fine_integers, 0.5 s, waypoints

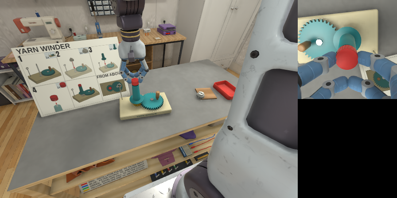R 735 74 171, 0 0 -100, 23 97 0, 23, tips 19 -19 147, 18 19 146, -18 7 143, -18 -6 142. Camera 318 162 451, 68 -24 -69, -34 -94 0
73452,7410,17057,3690,31170,-47,2278,1858,-1945,14664,1842,1933,14642,-1842,716,14276,-1842,-579,14242

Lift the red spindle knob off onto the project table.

73507,8127,17102,-2441,31268,-49,830,1866,-1174,14369,1842,856,14260,-1842,828,14335,-1842,-788,14255
